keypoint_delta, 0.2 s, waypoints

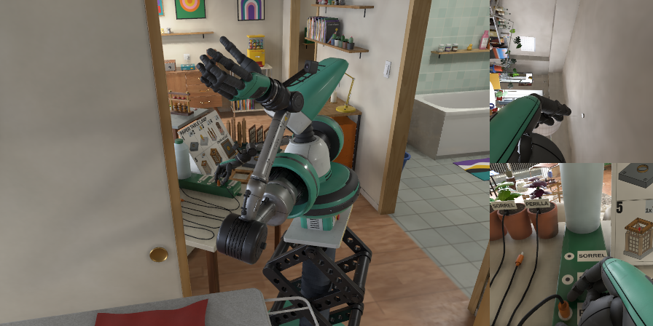R -143 822 1565, -35 78 -52, -78 6 62, 17, tips 15 25 125, 15 70 125, 7 44 72, -10 40 63, -21 39 58. L -54 90 726, -71 -71 5, 17 -11 98, 96, tips 15 12 123, 21 -106 124, 4 -106 125, -13 -107 122, -28 -104 102. Base. Camera 891, -1 42 91, 100 3 0

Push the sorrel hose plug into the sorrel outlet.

R504488506496503504503501499t500501500i500500500m500500502r500500502l500500502 L500500500t500500500 B500500500
